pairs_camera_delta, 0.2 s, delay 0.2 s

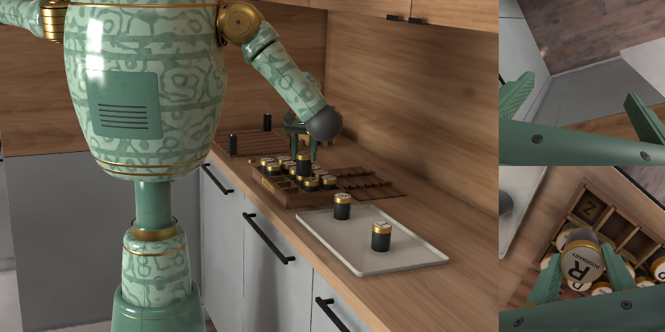R 164 -29 1859, 1 96 29, -91 -11 39, 47. L -533 -333 2078, -1 95 30, -98 -7 19, 110. Base. Camera 674, 1 -95 -30

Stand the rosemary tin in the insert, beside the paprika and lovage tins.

R: position x=-56 y=-21 z=+72 rotation rx=+0.5 ry=+2.2 rz=+1.0 grip=-6 | L: position x=+0 y=+0 z=+0 rotation rx=+0.0 ry=+0.0 rz=-0.1 | base forward=+0 left=+0 turn_left=+0.0
